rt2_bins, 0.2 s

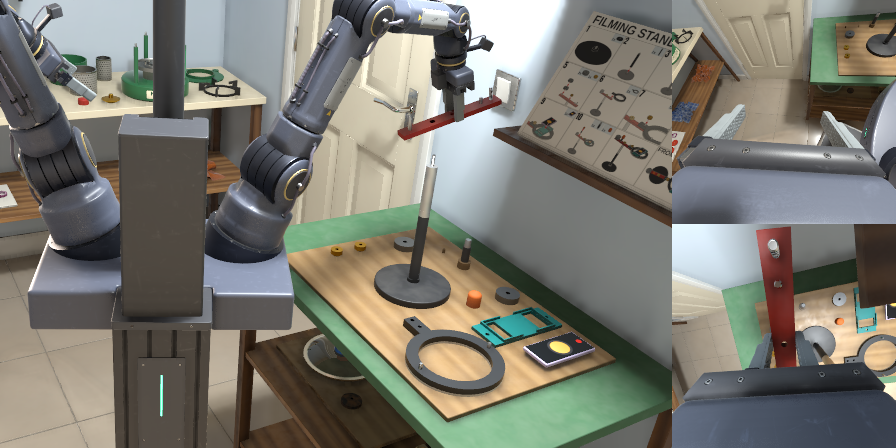R 327 -628 1183, 15 -26 -95, -95 -29 -7, 32. L 371 204 1193, 46 -61 -64, -87 -45 -20, 110. Base. Camera -1337 -54 1717, 88 -17 -44, -14 -98 10

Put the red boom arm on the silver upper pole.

0 112 136 138 129 138 155 255 128 128 128 128 128 128 0 128 128 128
